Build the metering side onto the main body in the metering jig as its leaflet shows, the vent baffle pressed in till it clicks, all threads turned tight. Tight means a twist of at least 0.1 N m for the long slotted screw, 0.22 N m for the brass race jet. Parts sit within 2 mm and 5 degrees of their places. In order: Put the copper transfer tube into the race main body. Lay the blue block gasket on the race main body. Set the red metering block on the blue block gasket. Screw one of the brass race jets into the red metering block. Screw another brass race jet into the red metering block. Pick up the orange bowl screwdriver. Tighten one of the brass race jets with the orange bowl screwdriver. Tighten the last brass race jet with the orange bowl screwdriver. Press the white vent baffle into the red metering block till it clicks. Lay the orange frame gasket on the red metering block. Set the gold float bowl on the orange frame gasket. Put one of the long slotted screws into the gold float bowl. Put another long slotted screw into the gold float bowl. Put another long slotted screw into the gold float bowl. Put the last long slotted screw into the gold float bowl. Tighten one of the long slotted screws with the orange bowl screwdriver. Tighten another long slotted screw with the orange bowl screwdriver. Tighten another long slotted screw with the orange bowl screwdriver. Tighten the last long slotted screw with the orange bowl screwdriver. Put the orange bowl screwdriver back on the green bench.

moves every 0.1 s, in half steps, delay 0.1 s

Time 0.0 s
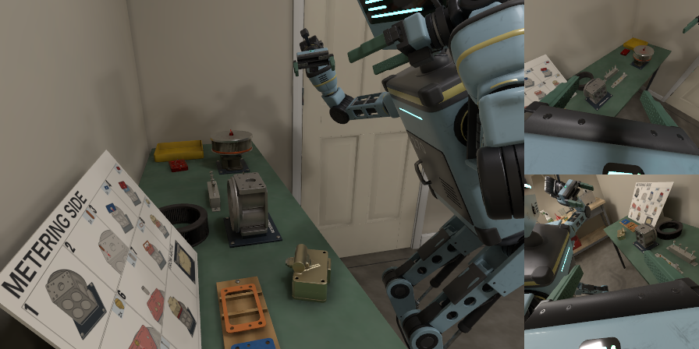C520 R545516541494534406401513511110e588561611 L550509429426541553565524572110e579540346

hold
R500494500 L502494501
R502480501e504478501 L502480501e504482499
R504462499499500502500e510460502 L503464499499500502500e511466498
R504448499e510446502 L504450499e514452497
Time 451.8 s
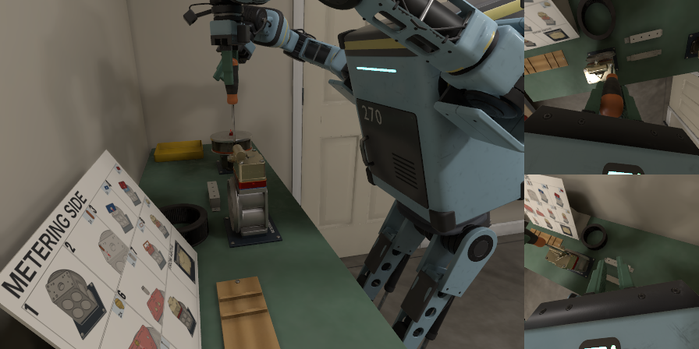C520 R469518501454576455430500572020e536497588 L481519452501600500501500600029e531469394

L500502502500432500500
L500502500500476500500
hold
hold
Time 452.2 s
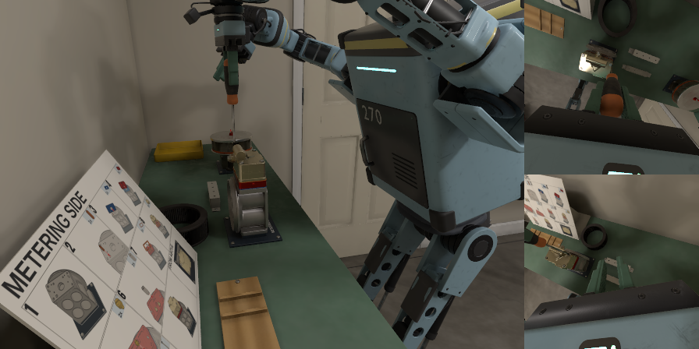C520 R469518501454577455430500572020e536497588 L481519452500600500470500595029e532468395

L500500500500500500500
hold
L500500500500498500500
L502502498500490500500
L504504498500484500500
L502506498
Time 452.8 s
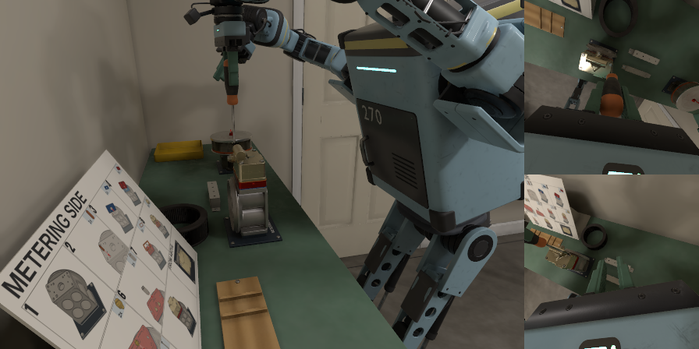C520 R469518501454576455430500572020e536497588 L481519452500600500465500594029e532468394

L500504498500496500500
L502504494
L503504492
L505504488
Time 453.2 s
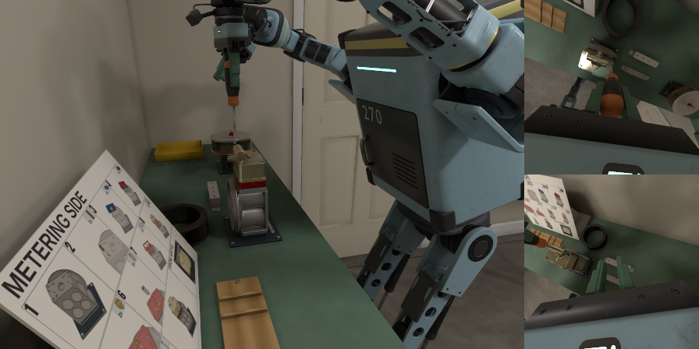C520 R469518501454576455430500572020e536497588 L482520451500600501462499593029e533467392

L505504486
hold
hold
L500504502494506498500
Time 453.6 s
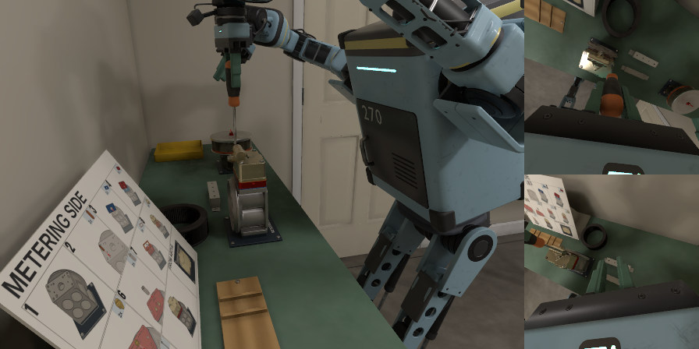C520 R469519501454576455430500572020e536497588 L482520450499600503462497592029e533467390

L497506508494514498500
L498506506496524500500
L498504502498538500500
L498504500500566500500e494512494
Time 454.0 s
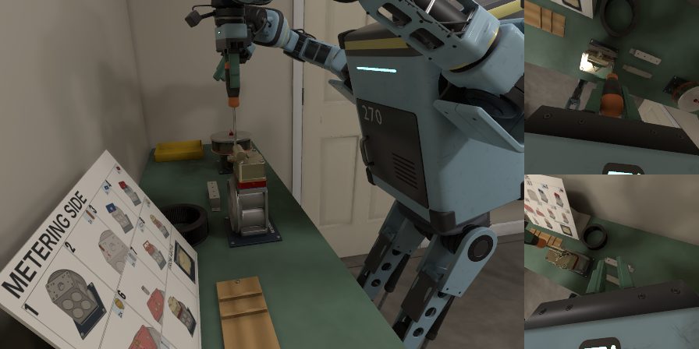C520 R469518501454576455430500572020e536497588 L482520451500600500475500597029e532469393

L498504498500594500500
L498504498500608500500
L498504500500612500500
L498504500500610500500
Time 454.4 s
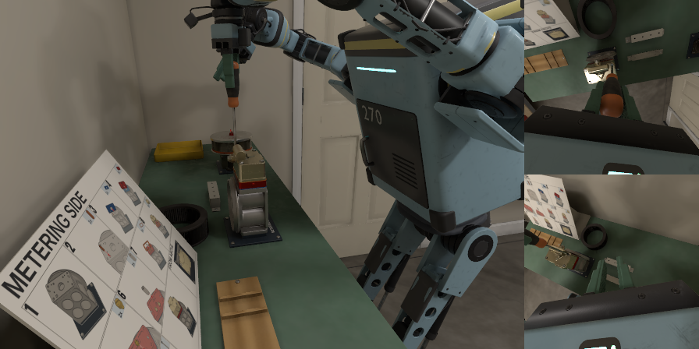C520 R469518501454577455430500572020e536497588 L482520451501600500543500590029e529473391

L498504500502610500500e490516495
L498504500502610500500
L498504502500610500500
L500504502500610500500
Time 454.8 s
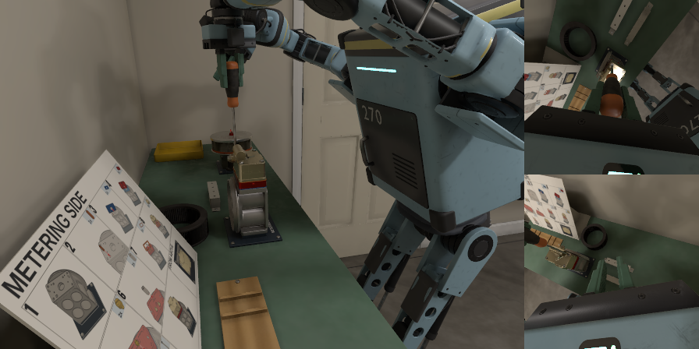C520 R469518501454576455430500572020e536497588 L481520451500600500595500531029e527476391

L500504502502612500500
L500504502502612500500
L500504502502610498500
L500504502500610498500
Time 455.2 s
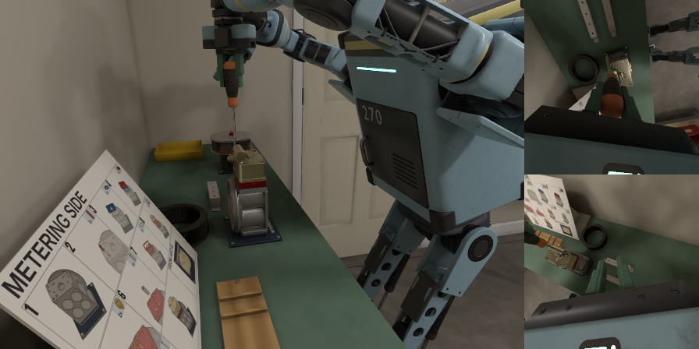C520 R469518501454577455430500572020e536497588 L481521451500600500587500451029e525481390

L502502502500602498500e496512500
L500496500
L500488498500498498500
L500488498500442498500
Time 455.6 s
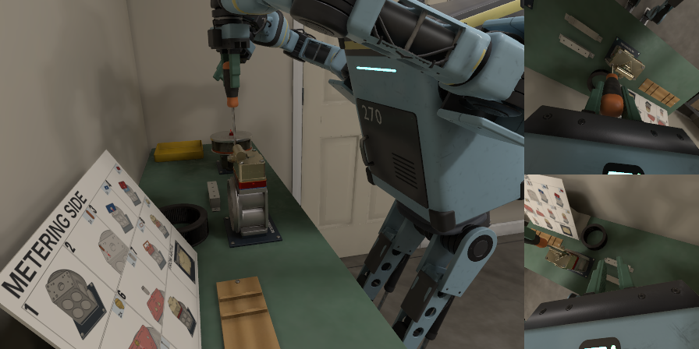C520 R469518501454576455430500572020e536497588 L481520452500600500550500414029e525481391

L500494500500402500500
L500498500500384500500
L500498500500382500500e510478501
L500500500500382500500
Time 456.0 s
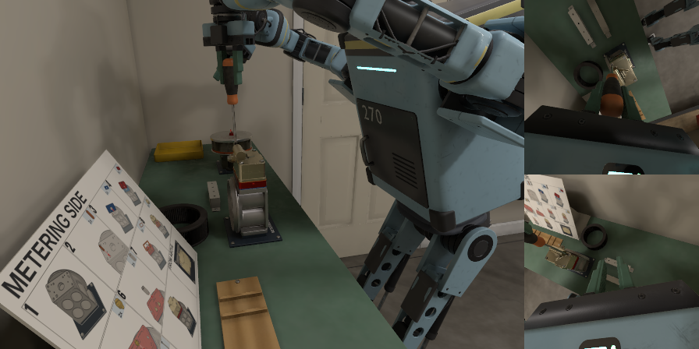C520 R469518501454576455430500572020e536497588 L481519451501600500595499468029e527478391

L502500500500382500500
L502498502500380500500
L500500500500380500500
L500498502500380500500e514478505
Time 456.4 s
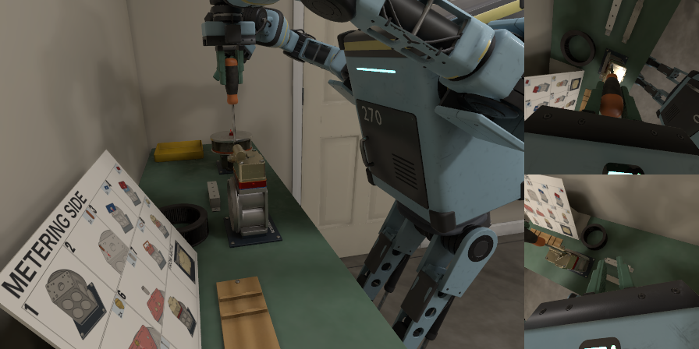C520 R469518501454576455430500572020e536497588 L481519451501600500584500554029e528474392

L502498502500382500500
L502500502500382500500
L502502502500382498500
L500498504500382498500e515478515
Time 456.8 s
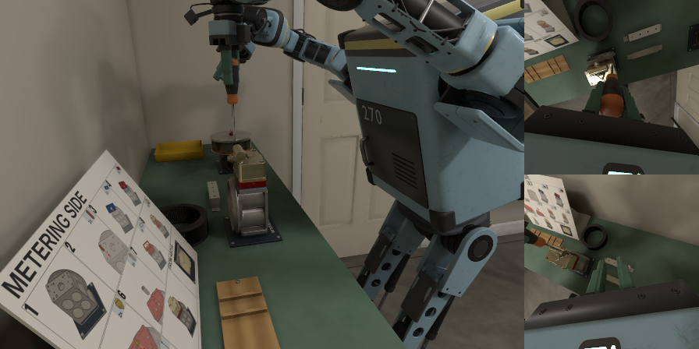C520 R469518501454576455430500572020e536497588 L481519452500600500510500599029e531470393

L498498502500388500500
L500500502500430500500
L502504500500476500500
L500504500500496500500
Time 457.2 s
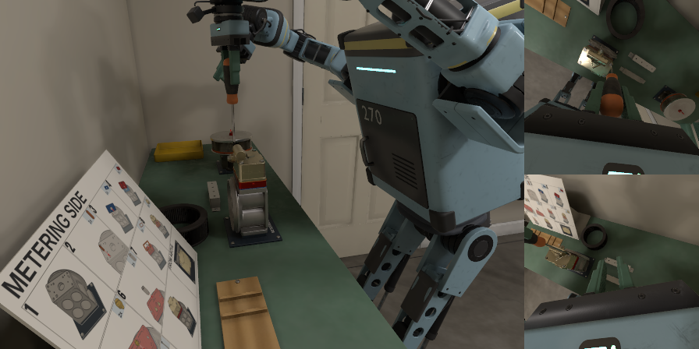C520 R469518501454576455430500572020e536497588 L481519452500600500449500586029e533467395

hold
hold
hold
L500502498500496500500
L500504498500492500500
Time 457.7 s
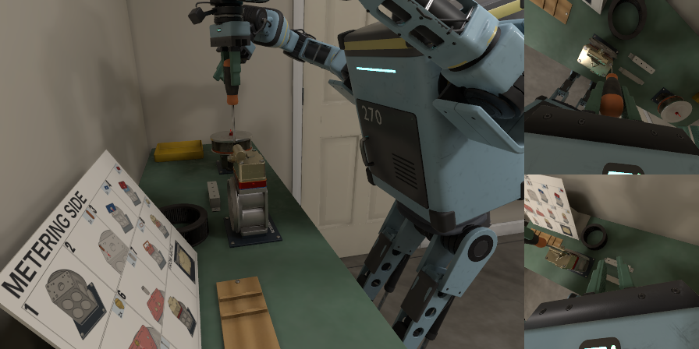C520 R469518501454576455430500572020e536497588 L481519452500600500448500585029e533467395

L502506498
L502506498500498500500
L502504496
L505504492
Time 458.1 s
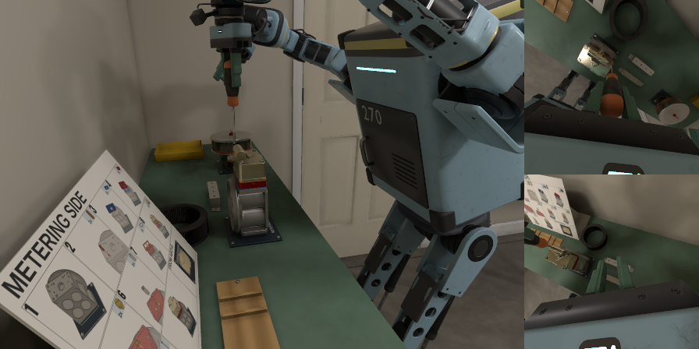C520 R469518501454576455430500572020e536497588 L482520452500600501445499583029e533467394

L507504490
L507504488
L507504490
hold
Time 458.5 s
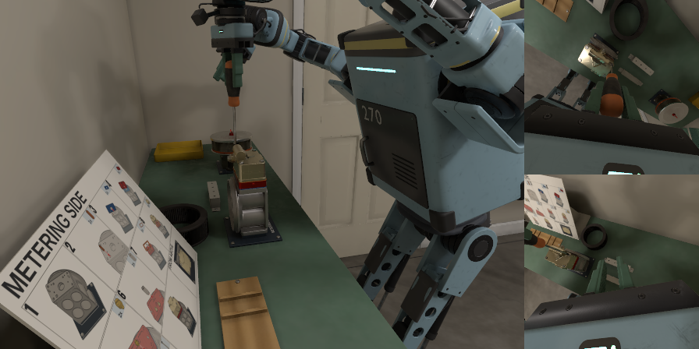C520 R469519501454577455430500572020e536497588 L482520451499600502445498583029e534466391

L498504502496506496500
L496506506496514496500
L498506506496524498500
L498504502498538500500
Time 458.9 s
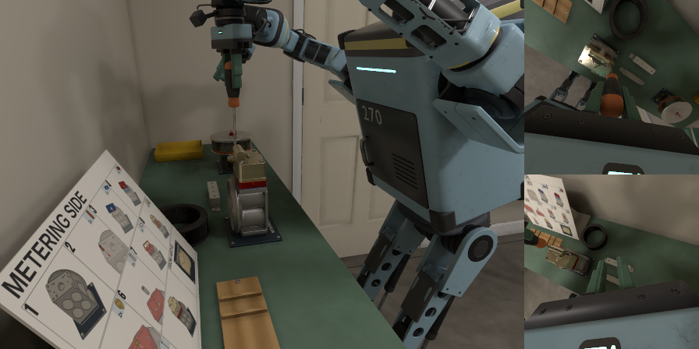C520 R469519501454577455430500572020e536497588 L482521451501600500451500587029e533467394

L498504500500568500500
L498504498502596500500e491514489
L498504498502610500500
L498504498502614500500
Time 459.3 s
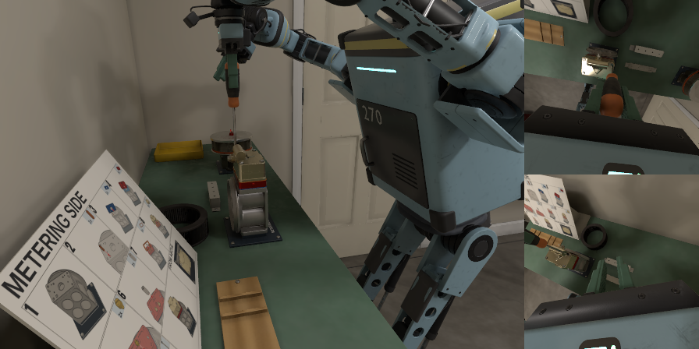C520 R469518501454576455430500572020e536497588 L482521451501600500505500600029e531470392

L496504500500612500500
L496504500500612500500
L498504502502614500500
L498504500502614500500
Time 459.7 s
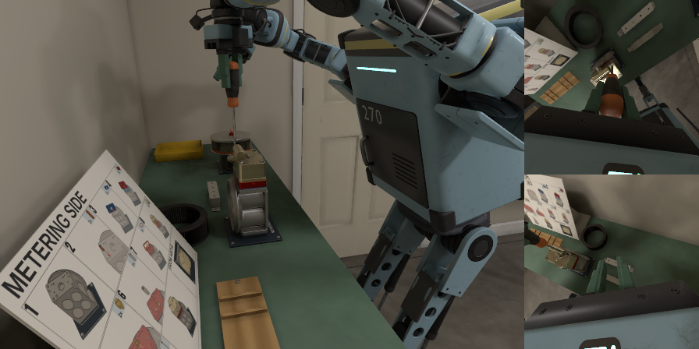C520 R469518501454576455430500572020e536497588 L481521451501600499578500563029e528475391

L498504502502612500500
L498504502502614500500e492516495
L500504502502614500500
L500504502502614500500
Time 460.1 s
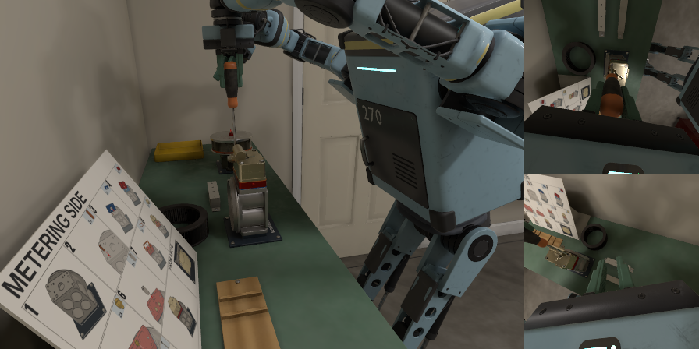C520 R469519501454577455430500572020e535497588 L481521451500600499599499484029e526479391

L500504502502614500500
L500504502502612498500
L500504502502614498500
L502502502500604500500
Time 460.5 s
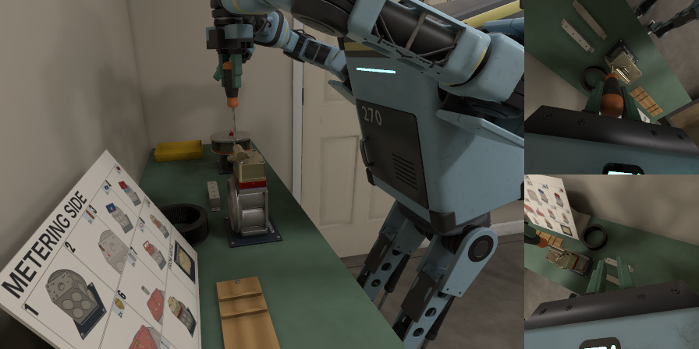C520 R469518501454576455430500572020e535497588 L481521452500600500554500416029e524483390

L500496500500558500500
L498488500500500498500e506492504
L498488498500442498500e508484505
L500494500500400500500e508480503
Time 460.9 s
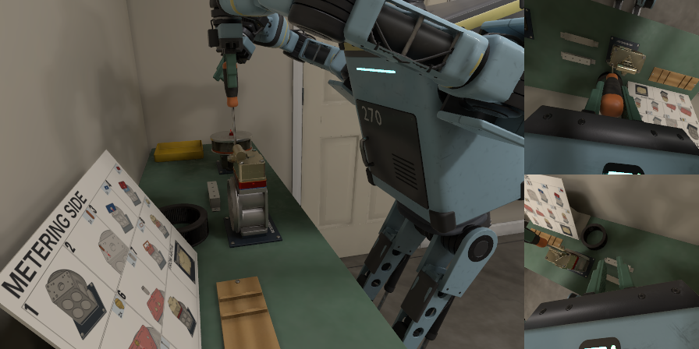C520 R469518501454576455430500572020e536496588 L481519452501600500530500405029e525482391

L500502500500384500500
L500496500500382500500
L500498500500382500500
L500500500500380500500
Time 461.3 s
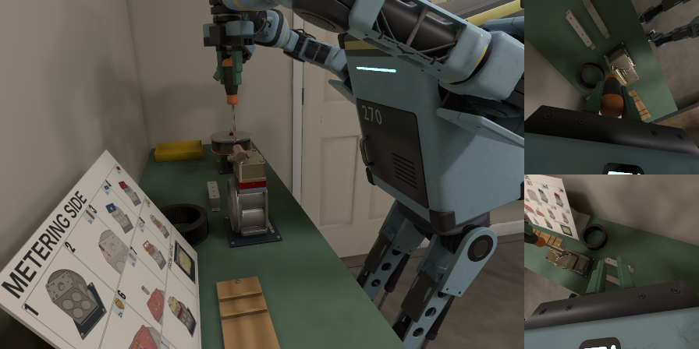C520 R469518501454576455430500572020e536497588 L481519452501600500592499461029e526479391

L502500500500380500500e510478501
L502498500500382500500
L502498500500382500500
L502500502500382500500
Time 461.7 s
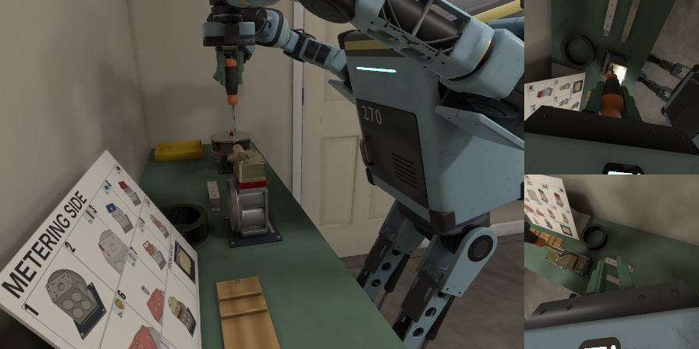C520 R469518501454577455430500572020e536497588 L481519452500600500588500547029e528475392

L502500502500380500500
L502500504500382500500e513476511
L502498504500382498500
L500498502500388498500
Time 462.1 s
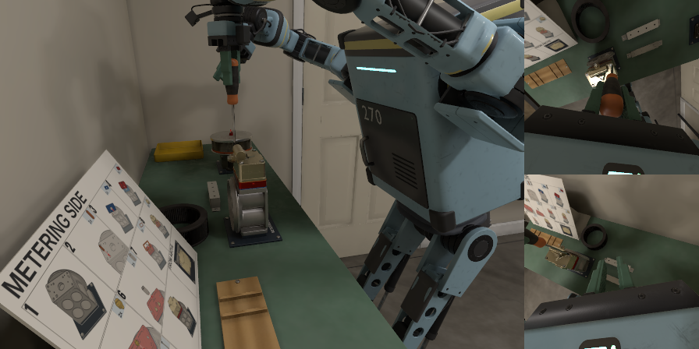C520 R469518501454576455430500572020e536497588 L481519452500600500518500598029e531470394

L498502500500430500500
L500504500500476500500
L500502500500496500500
L500500500
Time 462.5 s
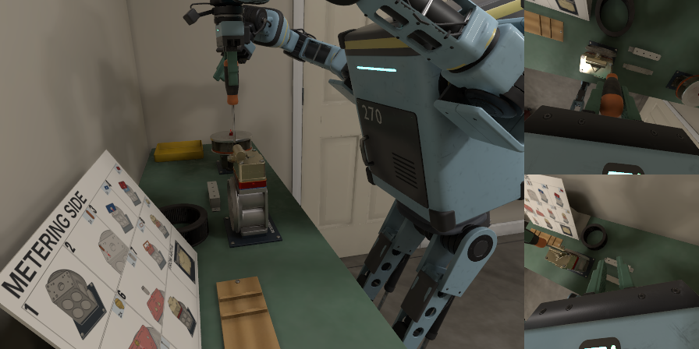C520 R469519501454577455430500572020e536497588 L481519452501600500476500597029e532469394

hold
hold
L500502498500496500500
L502504496500494500500
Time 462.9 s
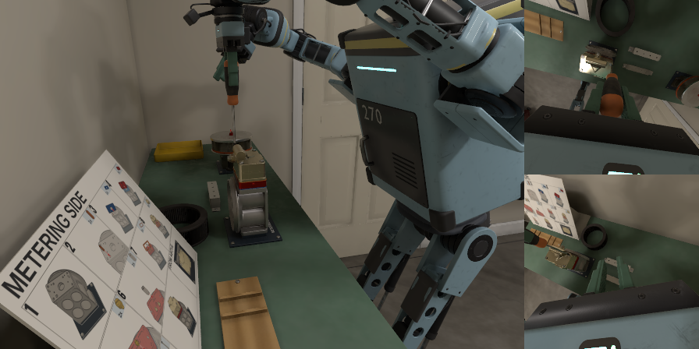C520 R469518501454576455430500572020e536497588 L481520452501600500475500597029e532469394

L502506496
L500506498
L500504496
L503504492
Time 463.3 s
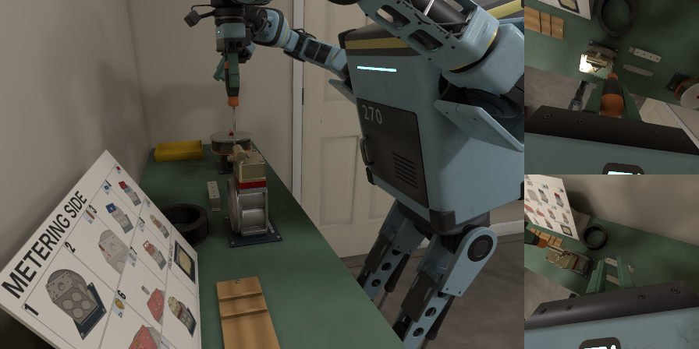C520 R469518501454576455430500572020e536497588 L482520452500600501473500596029e532469393

L503504488
L503504486
hold
hold
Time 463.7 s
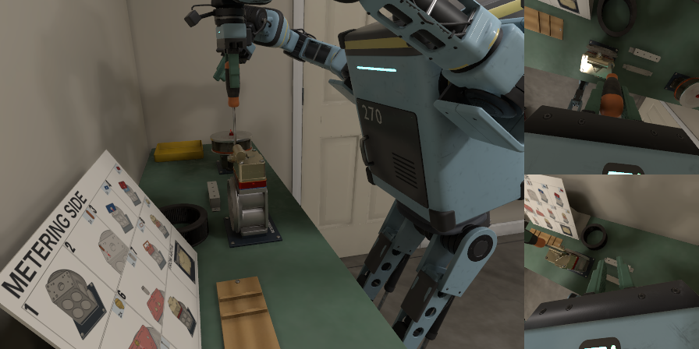C520 R469519501454577455430500572020e536497588 L482520450500600502473498596029e532468390

L500504502494506500500
L497506508494512500500
L498504506496522500500
L498504502500538500500
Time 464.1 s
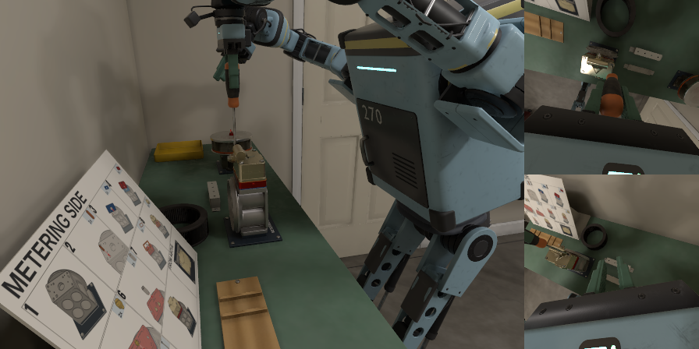C520 R469518501454576455430500572020e536497588 L482521451500600500482500598029e531469392

L498504500500566500500
L498504500500592500500e495514492
L498504500500604500500
L498504500500606500500
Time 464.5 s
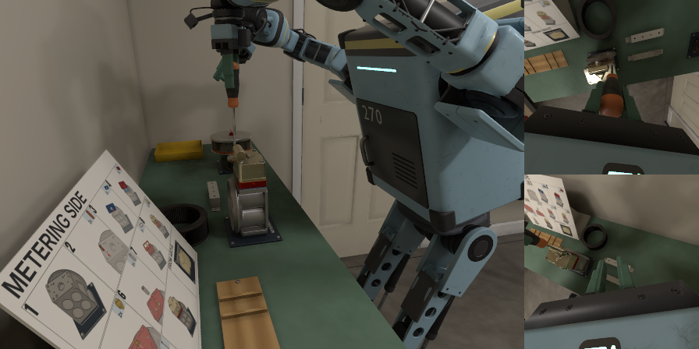C520 R469519501454577455430500572020e536497588 L481521451500600499542500591029e530472392

L498504500502606500500
L496504500502606500500
L498504502502606500500
L498504502500608500500
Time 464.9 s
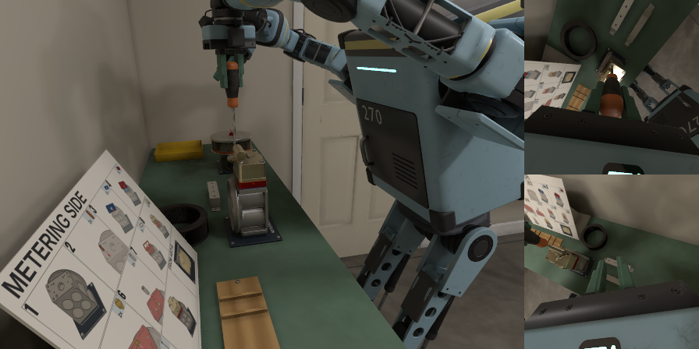C520 R469518501454576455430500572020e536497588 L481521451500600500594500534029e527477391

L498504502500608500500e492516499
L498504502502606500500
L500504502502606500500
L500504502502608500500
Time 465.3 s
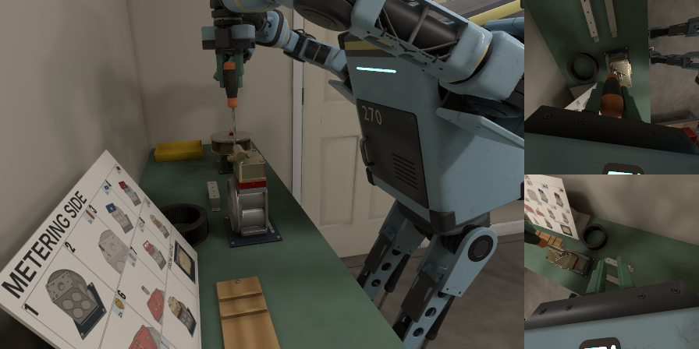C520 R469518501454577455430500572020e536497588 L481521452500600500590500456029e525480391

L500504502500606500500
L500502500500598500500
L498496500
L498488498500498498500
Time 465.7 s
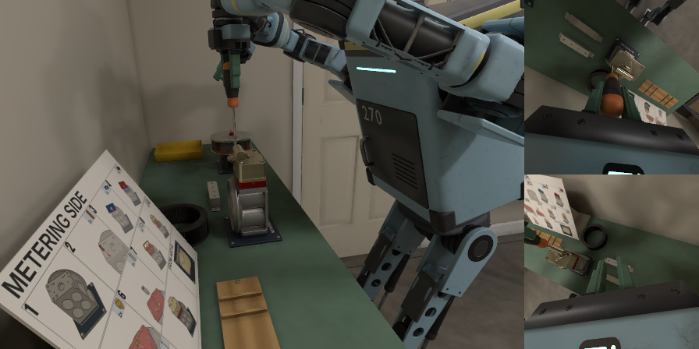C520 R469519501454577455430500572020e536497588 L481521452500600500547500412029e524483390

L498488498500442500500e508478507
L500494500500402500500
L500498500500384500500
L500500500500380500500
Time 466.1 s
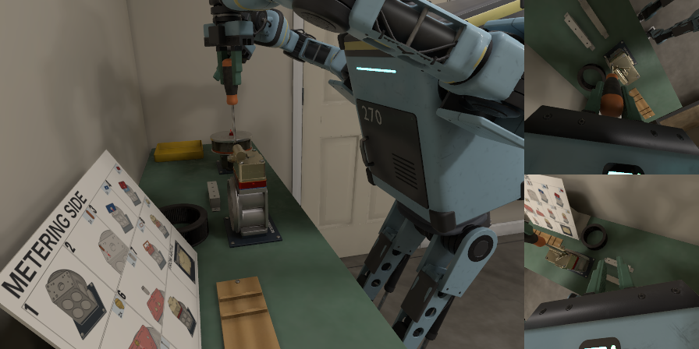C520 R469518501454576455430500572020e536497588 L481519452501600500590499456029e526479391

L500500500500382500500
L502500500500382500500
L502500500500380500500
L502498502500380500500e512476505
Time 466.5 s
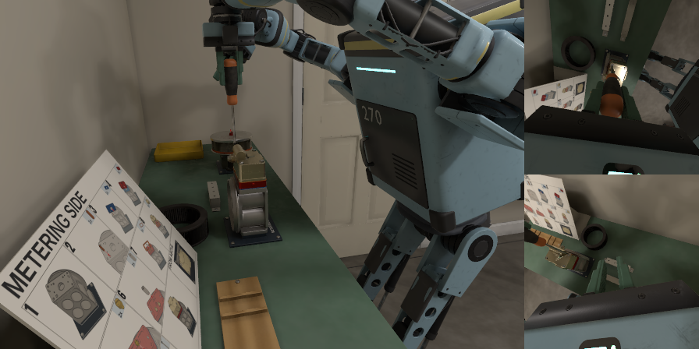C520 R469518501454576455430500572020e536497588 L481519452500600500591500542029e528476391

L500498502500382500500
L500498502500382500500
L500506502500382498500
L500498502500380500500e515474513
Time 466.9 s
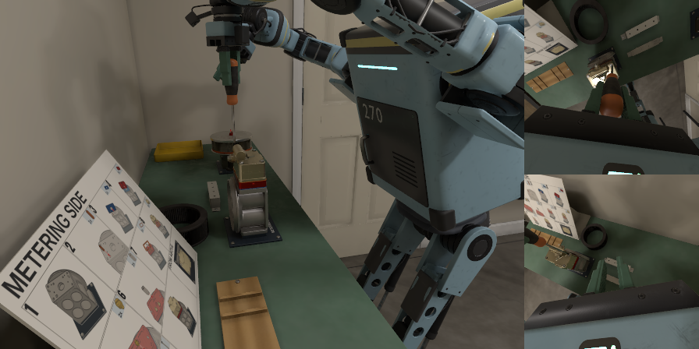C520 R469519501454577455430500572020e536496588 L481519452501600500524500597029e530472393

L500498502500380500500
L502498502500390500500
L502498502500432500500
L500504500500474500500
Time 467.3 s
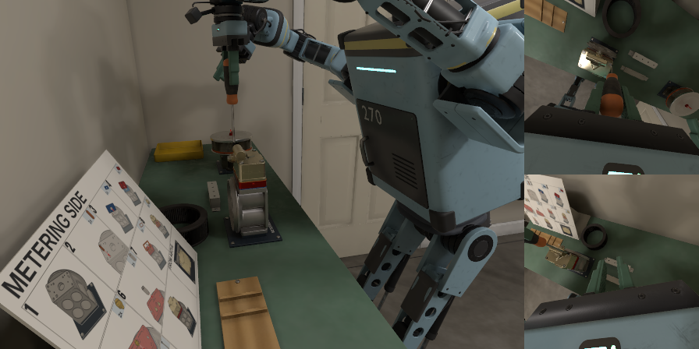C520 R469518501454576455430500572020e536497588 L481519452500600500452500588029e533467395

hold
hold
hold
L502502498500498500500
L502506498500494500500
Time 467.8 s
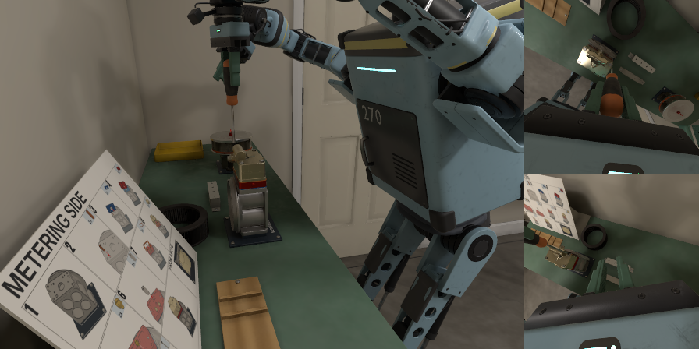C520 R469518501454576455430500572020e536497588 L481519452500600500450500586029e533467395

L502506498
L502504498
L502504494
L505504492
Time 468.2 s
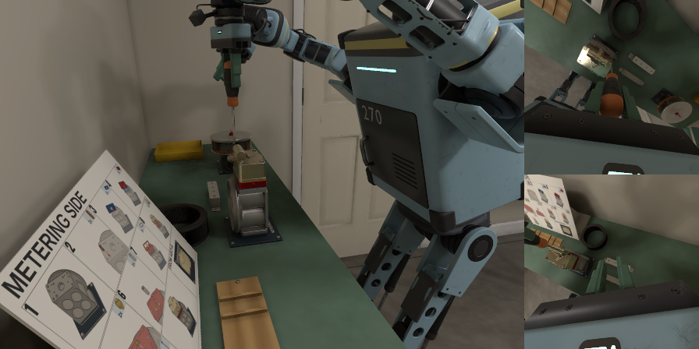C520 R469518501454576455430500572020e536497588 L481520452500600501448499585029e533467394

L507504488
L507504488
L505504490
L502504496
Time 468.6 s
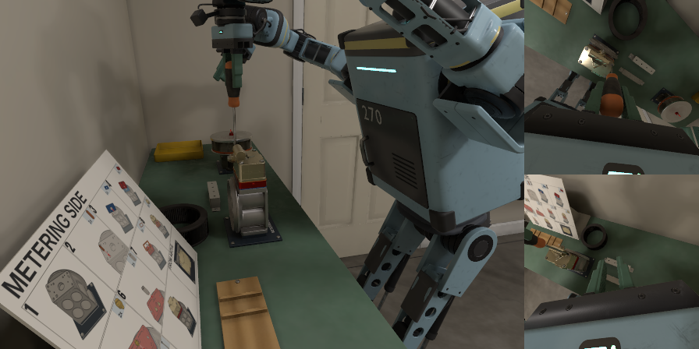C520 R469519501454577455430500572020e536497588 L482520450499600502448498585029e534466391

L500504502496506496500
L496506506496514498500
L498506506496524498500
L498504502498538500500
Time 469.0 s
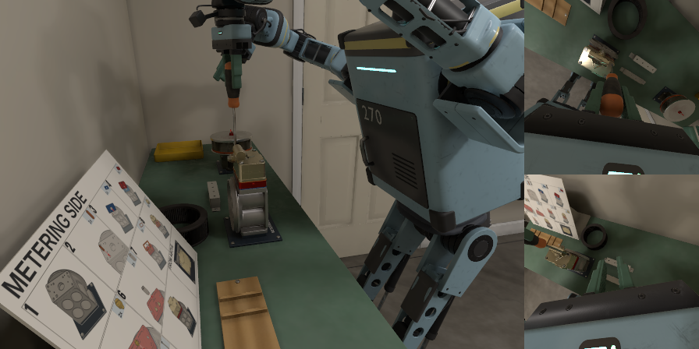C520 R469518501454577455430500572020e536497588 L482521451500600500454500589029e532468393

L500504500500568500500
L498504498502596500500
L498504498500610500500
L496504500500612500500e491520491
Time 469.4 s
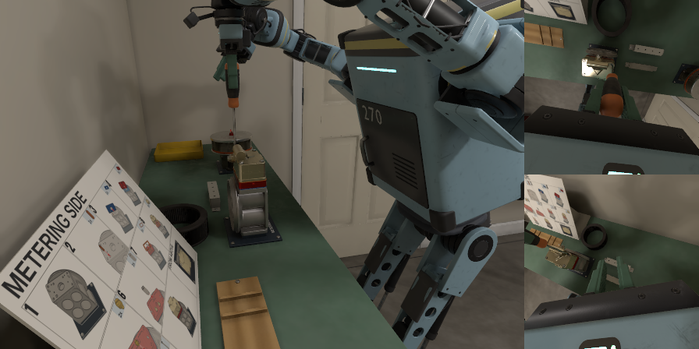C520 R469518501454576455430500572020e536497588 L482521451500600500508500600029e530472391

L496504500500612500500
L498504500500612500500
L498504500502612500500
L498504500502612500500
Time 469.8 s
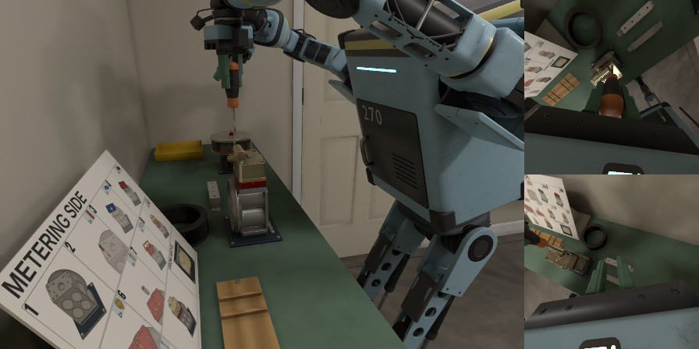C520 R469518501454576455430500572020e536497588 L481521451500600499579500561029e528476391

L498504502502612500500
L498504502500614500500e492516499
L498504502500614500500
L500504502502612500500
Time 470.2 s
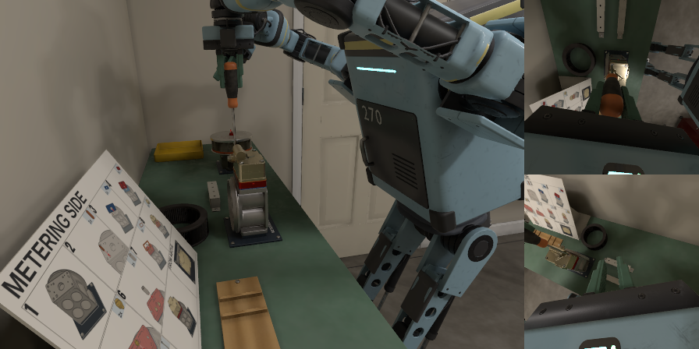C520 R469519501454577455430500572020e535498588 L481521451500600499598500482029e526480391

L500504502502612500500
L500504502502612500500
L500504502500614500500
L500502502500606500500e496510502
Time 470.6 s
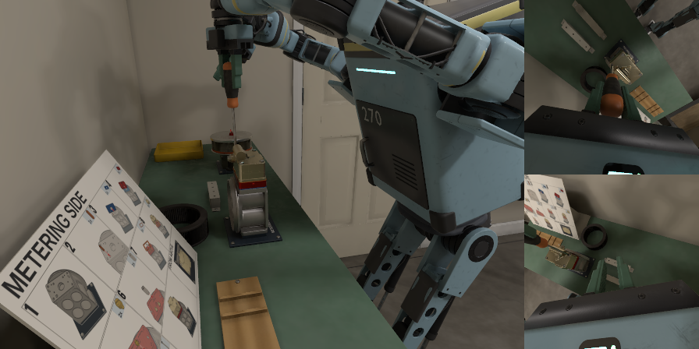C520 R469518501454576455430500572020e535497588 L481521452500600500553500415029e524483390

L498496500
L498488500500502498500
L498488498500446500500
L500490500500404500500
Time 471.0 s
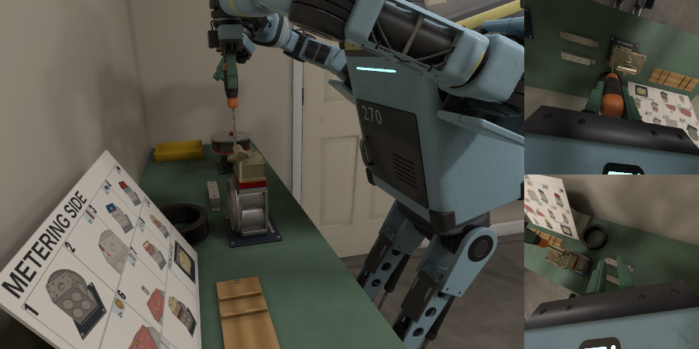C520 R469519501454577455430500572020e536497588 L481520452501600500530500405029e524482391

L500498500500386500500
L500500500500382500500
L500500500500380500500e508480503
L500500498500380498500
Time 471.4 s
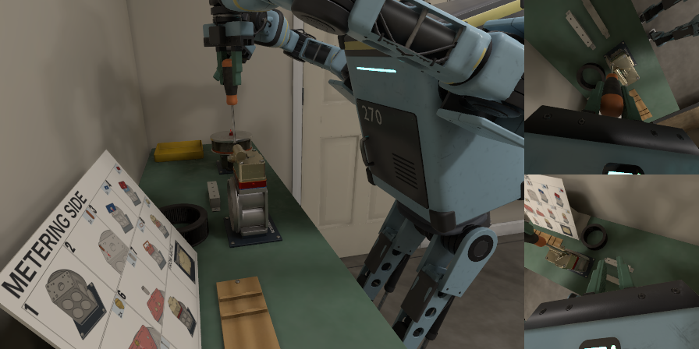C520 R469518501454576455430500572020e536497588 L481519452500600500591500460029e526479391

L502498500500382498500
L502498500500382500500
L502500502500380500500e510478503
L502500502500380500500
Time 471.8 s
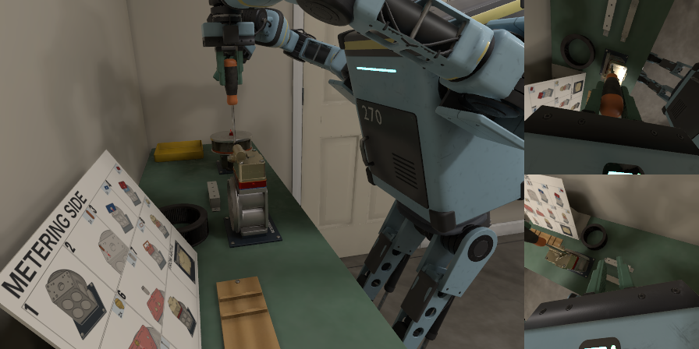C520 R469518501454577455430500572020e536497588 L481519452501600500589500546029e528475392

L502498502500382500500
L502500502500382500500
L502500504500380500500e515474511
L502500502500390498500
